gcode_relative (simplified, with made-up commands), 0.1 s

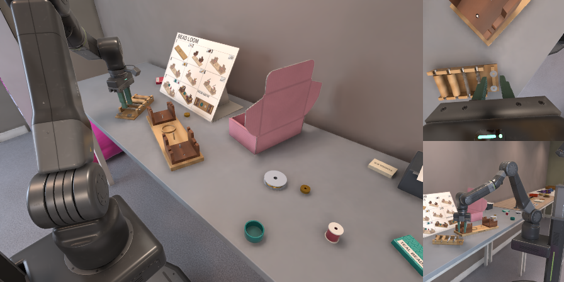R 400 450 75, 0 -1 -100, -86 -51 0, 29. Base. Camera 54 -440 514, 55 59 -59, 72 -70 -3

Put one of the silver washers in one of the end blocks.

G91 G1 X-0.6 Y1.2 Z-4.0 A0.1 B0.1 C0.0 S28.1
